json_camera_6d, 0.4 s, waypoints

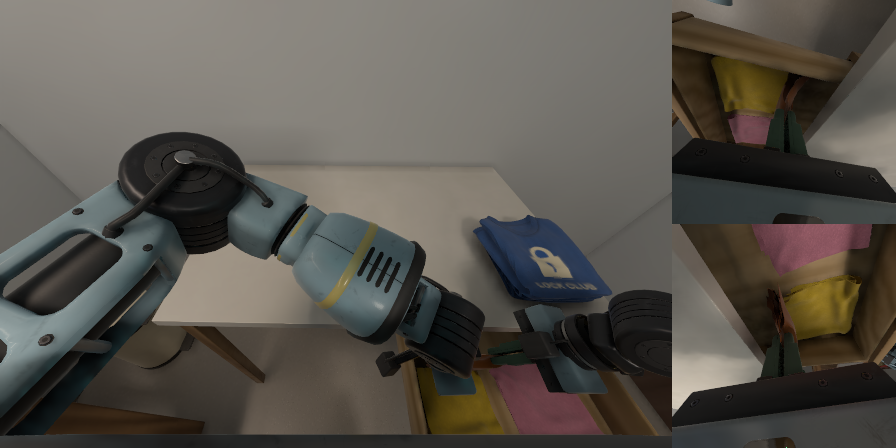R 299 243 412, -34 57 74, -3 79 -62, 4. L 196 245 408, 35 59 73, -1 -77 63, 3. Base. Head 0 46. Camera 1291, 0 -70 -72
{"right": {"position": [0.299, 0.243, 0.412], "rotation": [0.939, 0.232, 0.252, -0.027, 0.785, -0.619], "gripper": 0.004}, "left": {"position": [0.196, 0.245, 0.408], "rotation": [-0.937, 0.231, 0.261, -0.014, -0.773, 0.634], "gripper": 0.003}, "base": [0.000, 0.000, 0.000], "head": [0.000, 0.801]}

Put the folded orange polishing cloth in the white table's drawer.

{"right": {"position": [0.299, 0.294, 0.396], "rotation": [0.940, 0.240, 0.241, -0.009, 0.725, -0.689], "gripper": 0.006}, "left": {"position": [0.195, 0.294, 0.391], "rotation": [-0.939, 0.241, 0.247, 0.003, -0.710, 0.704], "gripper": 0.006}, "base": [0.000, 0.000, 0.000], "head": [-0.001, 0.801]}
